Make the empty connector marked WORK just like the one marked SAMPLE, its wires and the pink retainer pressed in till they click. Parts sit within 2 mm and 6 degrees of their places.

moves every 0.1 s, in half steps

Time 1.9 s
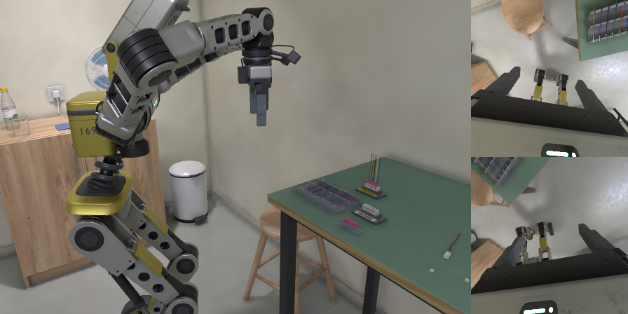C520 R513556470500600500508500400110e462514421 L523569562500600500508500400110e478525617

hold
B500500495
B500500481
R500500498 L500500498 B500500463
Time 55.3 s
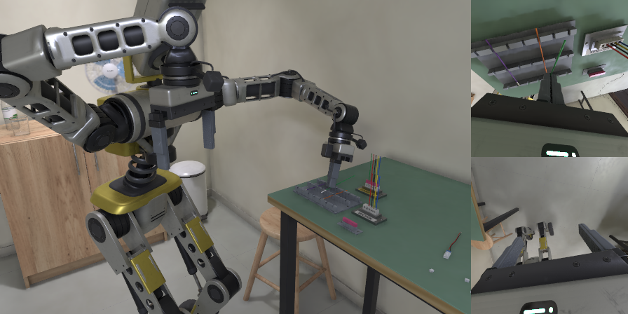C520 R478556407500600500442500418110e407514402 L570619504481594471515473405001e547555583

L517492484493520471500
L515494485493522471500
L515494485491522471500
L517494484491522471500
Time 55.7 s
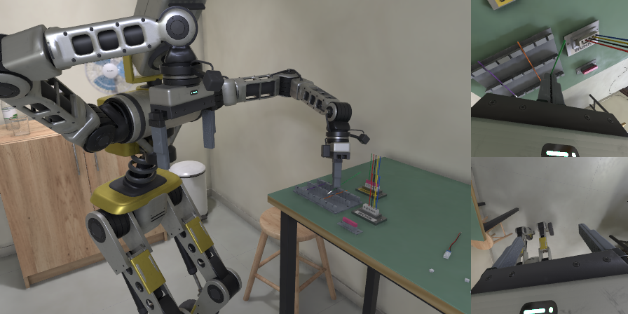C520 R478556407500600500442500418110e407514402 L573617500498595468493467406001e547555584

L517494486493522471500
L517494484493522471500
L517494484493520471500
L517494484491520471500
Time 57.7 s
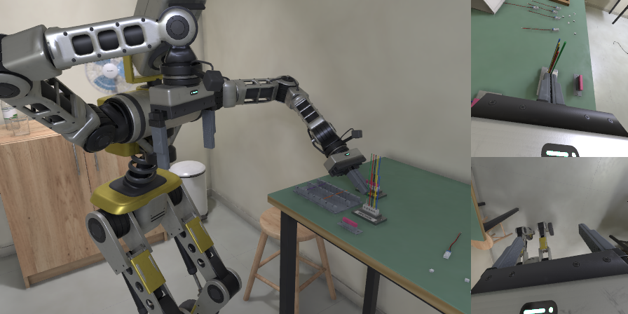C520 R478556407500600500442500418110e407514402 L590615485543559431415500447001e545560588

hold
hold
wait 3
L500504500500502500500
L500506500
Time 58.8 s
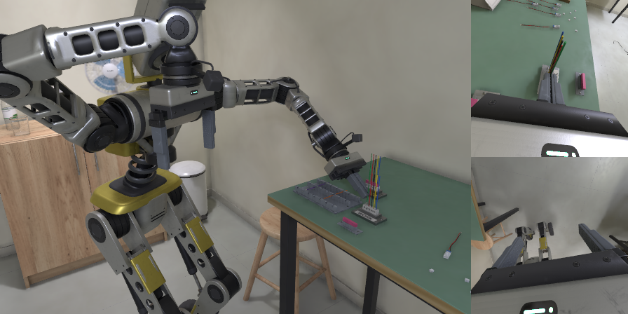C520 R478556407500600500442500418110e407514402 L590618485542559431415500448001e545562587

hold
hold
L500508500
L500518500
L500522500
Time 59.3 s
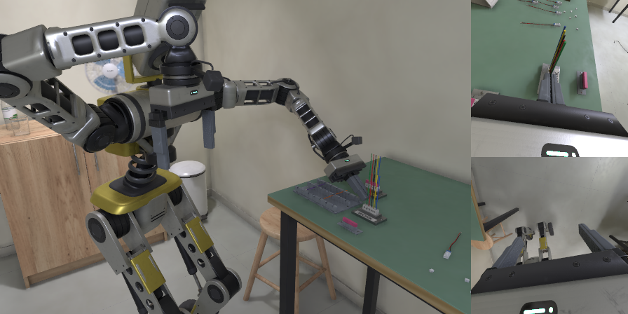C520 R478556407500600500442500418110e407514402 L590620485542559431415500448001e545562587

L500522500
L500522502500500500500
L500524502
L500526502
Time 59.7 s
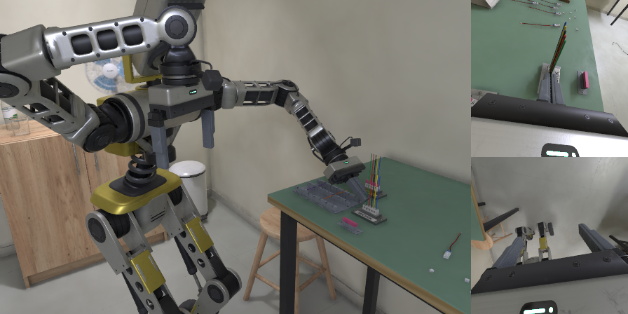C520 R478556407500600500442500418110e407514402 L590621485543557430415500448001e545564587

hold
hold
L500514500
L500506500504500504515
L498504500
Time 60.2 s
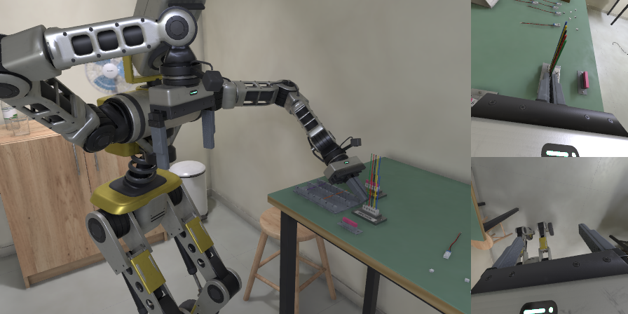C520 R478556407500600500442500418110e407514402 L590621485542558430415500448016e545564587

hold
hold
L498498502502498500503
L483488514500494502500
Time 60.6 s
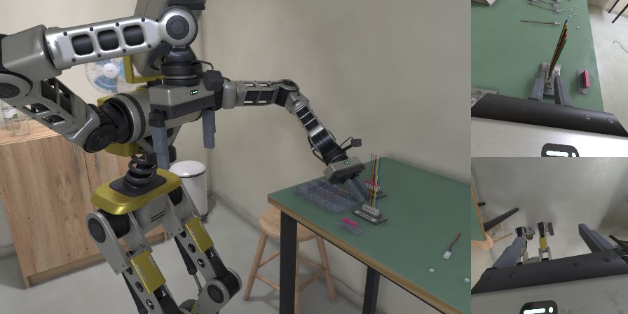C520 R478556407500600500442500418110e407514402 L590621485543559431415500448019e545564587

L468478525500490504504
L471484515503480506500
L482494496503470508503
L488500483503464510500
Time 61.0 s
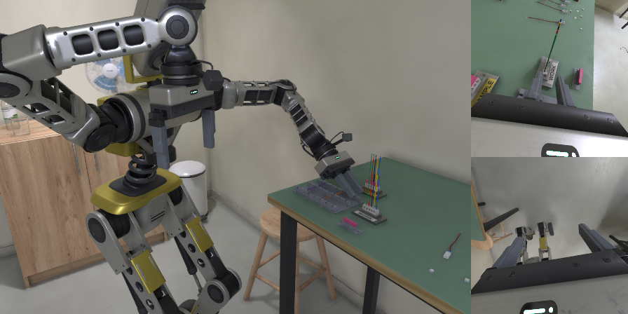C520 R478556407500600500442500418110e407514402 L584618487549561438424497436026e544564589

L490500481503464512504e520508456
L490502481503464510500e521504450
L492502483503464510503
L492504483503464510500
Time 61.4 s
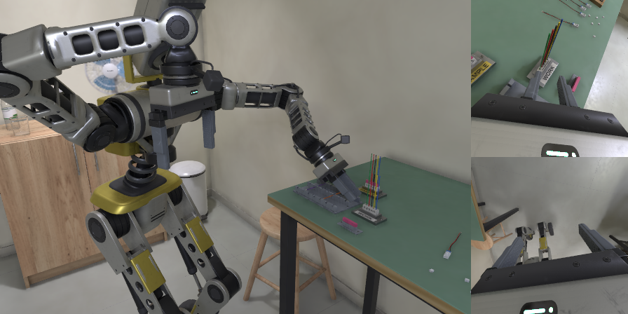C520 R478556407500600500442500418110e407514402 L582618483559567455444493417033e548566579

L492502483503464510504
L490502481503464510500
L492502481503464510503
L492504481503464512500
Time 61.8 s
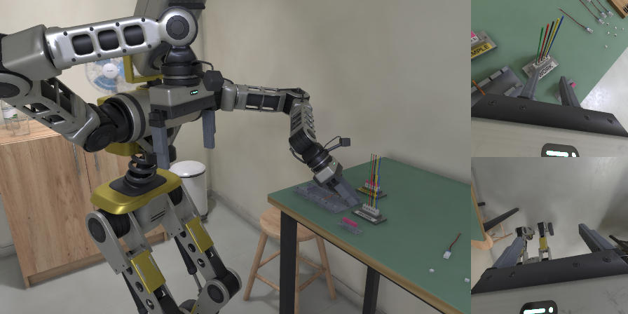C520 R478556407500600500442500418110e407514402 L580619479564572473470491405040e552568565

L492502483503464512504
L490502483503466510500
L490502483503466510503
L492502483503464510500
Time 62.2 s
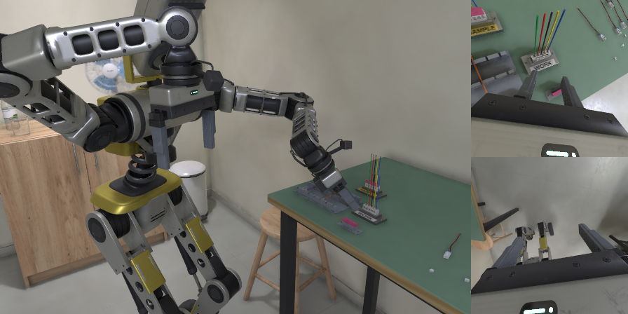C520 R478556407500600500442500418110e407514402 L579619475562578492497492400047e552570551

L492502481503464510504
L490502481501464510500
L490502483501466510503
L490502483503466510500
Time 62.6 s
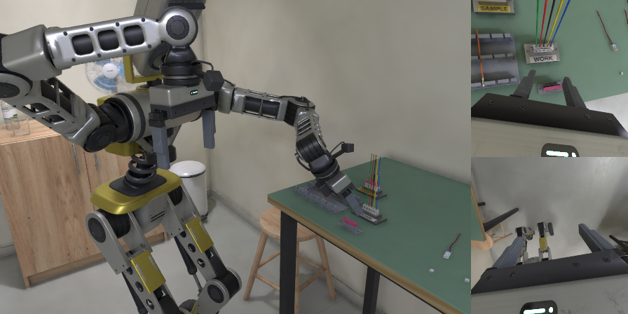C520 R478556407500600500442500418110e407514402 L577620471556583509525494403054e550571538

L490502483503466510503
L492502483503466510500
L493502485503470508500
L495500490500480504500
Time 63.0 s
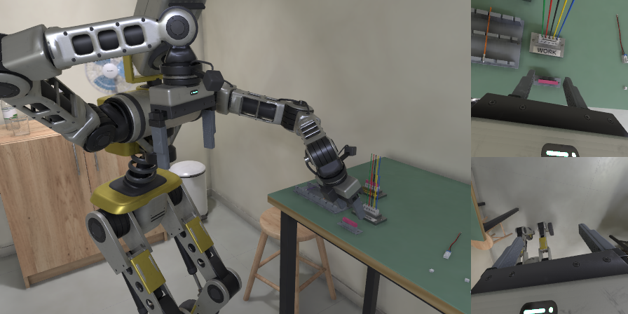C520 R478556407500600500442500418110e407514402 L575620467545586524548499412057e547571526

L498500496500490502500
hold
L500500498
hold
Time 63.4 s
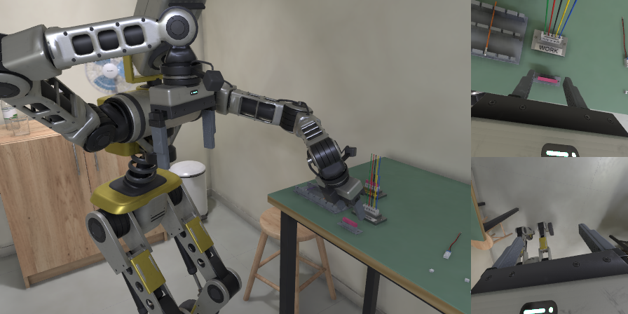C520 R478556407500600500442500418110e407514402 L574620467543586526552500415057e546571525

hold
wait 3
L500514502
L500528502500498502500
L500530502
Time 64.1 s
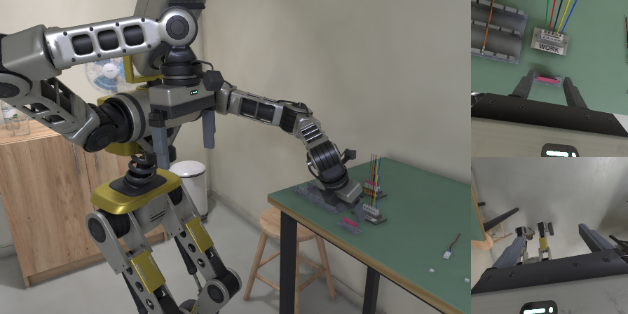C520 R478556407500600500442500418110e407514402 L574623467543587526553500415057e545572524

L498522500
hold
L500504500
L500502498500502500460
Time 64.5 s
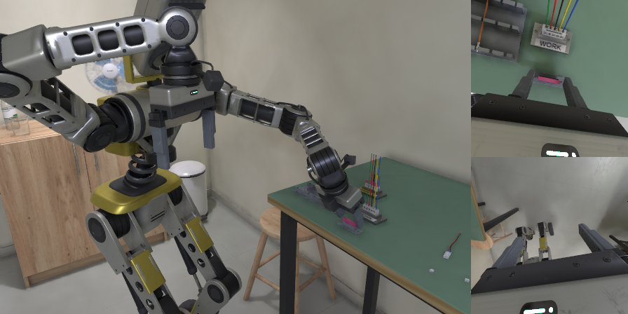C520 R478556407500600500442500418110e407514402 L574626467542587526553500415057e545573524

L500502500500500500460
L500500500500500500460
L500500500500500500490
L500500500500500500490
L500500500500500500490
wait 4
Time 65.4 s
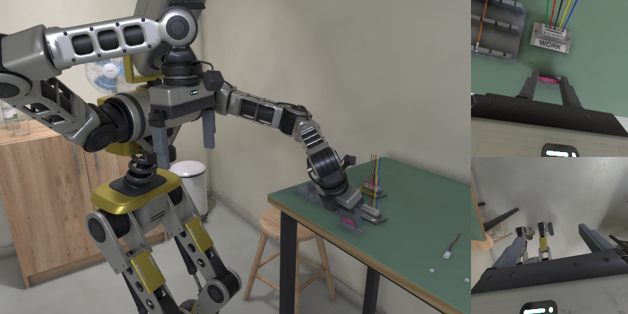C520 R478556407500600500442500418110e407514402 L574626467542587526553500415043e545573524

L500480500
L506460503
L526460520
L546474538
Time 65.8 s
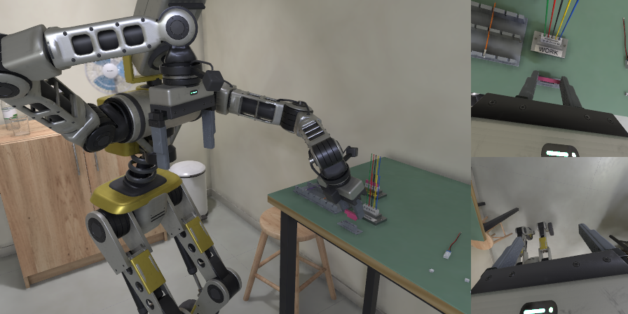C520 R478556407500600500442500418110e407514402 L577620469543587526553500415043e547570526

L559486547
L561494547
L554500539
L541504528
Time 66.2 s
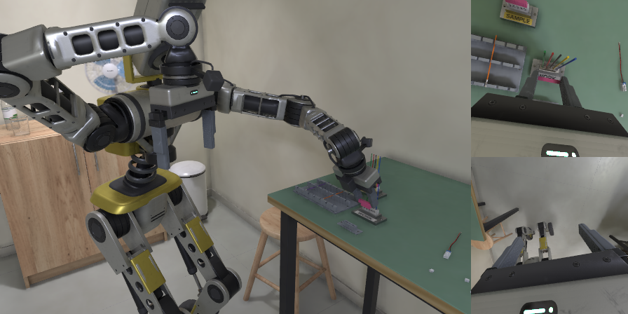C520 R478556407500600500442500418110e407514402 L589618478542587526553500415043e550568534

L524504518
L511502507
L504502502
hold
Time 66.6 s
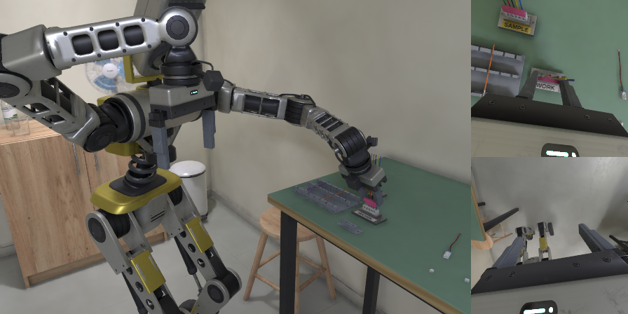C520 R478556407500600500442500418110e407514402 L592619481542587526553500415043e550568536

hold
hold
hold
hold
hold
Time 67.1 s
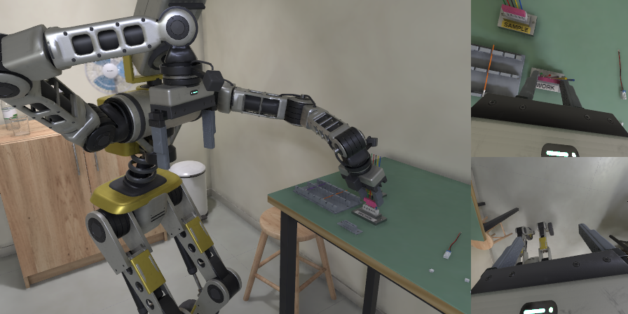C520 R478556407500600500442500418110e407514402 L592619481542587526553500415043e550568536

L500504500
L498508502
L498512502
L500516500
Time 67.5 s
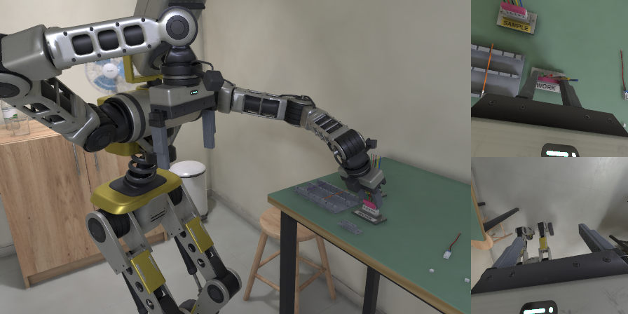C520 R478556407500600500442500418110e407514402 L592621481543587526553500415043e550569536

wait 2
L500500500
hold
L500502500
L500508500
L500516500
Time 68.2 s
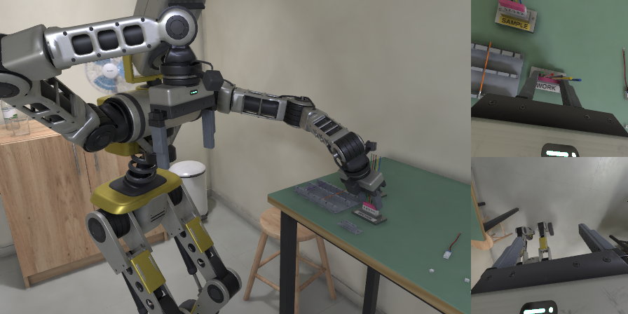C520 R478556407500600500442500418110e407514402 L592622481543586526553500415043e550570536

L500522500
L500526502
L500526502
hold
hold
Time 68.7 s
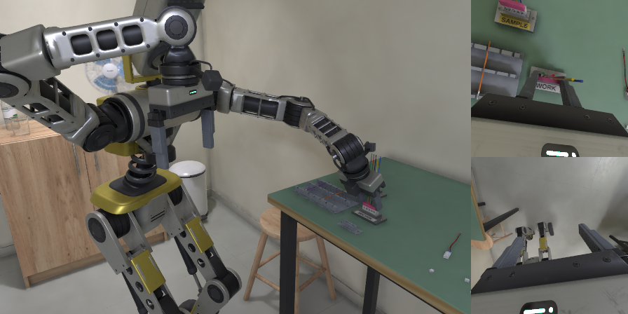C520 R478556407500600500442500418110e407514402 L592622481544586526553499415043e550570536

L500512502
L500504502500500504515
L500502502
hold
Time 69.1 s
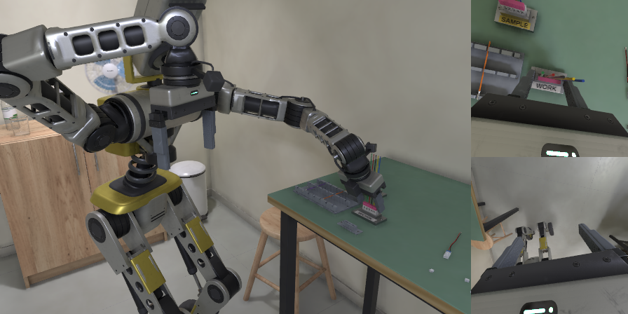C520 R478556407500600500442500418110e407514402 L592623481542587527553500415058e550570536

hold
L498496496
L479478486
L459460474
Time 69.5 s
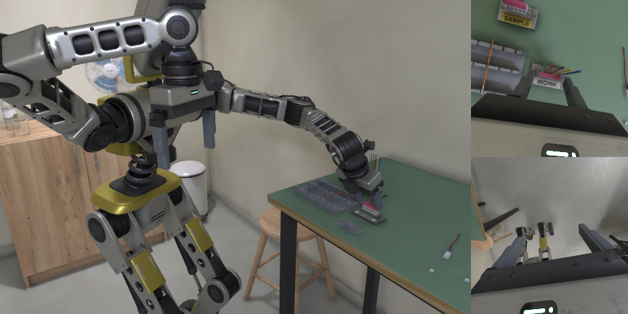C520 R478556407500600500442500418110e407514402 L589620479542587526553500415058e550569535

L449450469
L451454470
L468470481
L487488491500500500500
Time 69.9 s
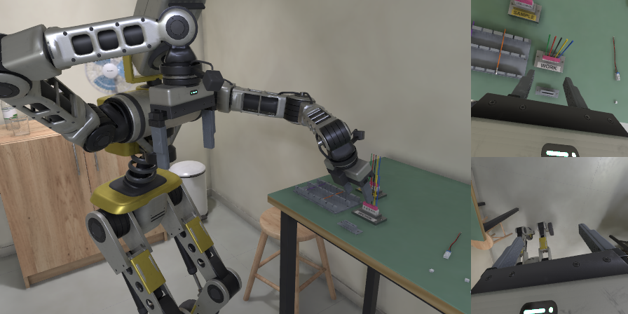C520 R478556407500600500442500418110e407514402 L581612474542587526553500415058e549566531

L498498498
Le502488500
hold
hold
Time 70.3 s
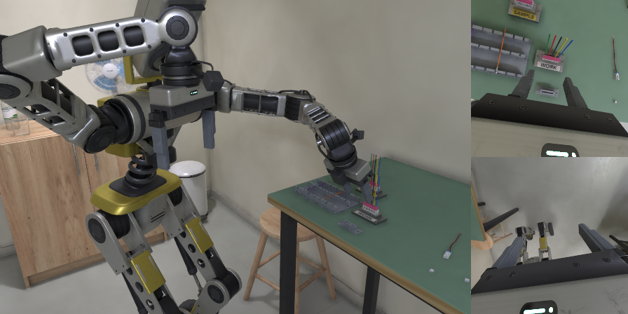C520 R478556407500600500442500418110e407514403 L580611474542587526553500415058e549564531

hold
hold
hold
hold
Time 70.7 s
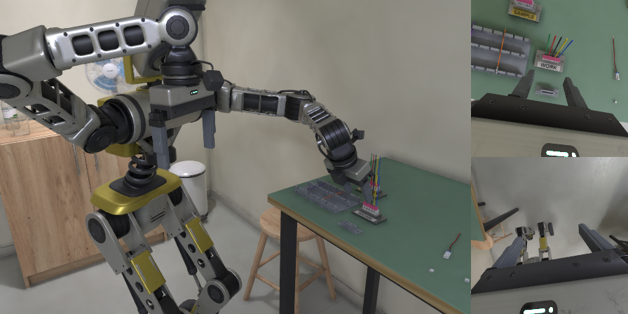C520 R478556407500600500442500418110e407514403 L580611474542587526553500415058e549564531

hold
hold
hold
hold
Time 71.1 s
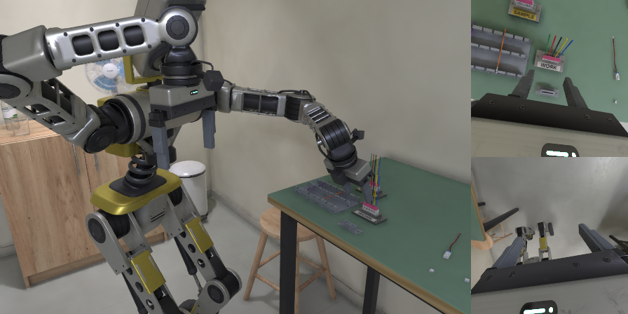C520 R478556407500600500442500418110e407514403 L580611474542587526553500415058e549564531

done
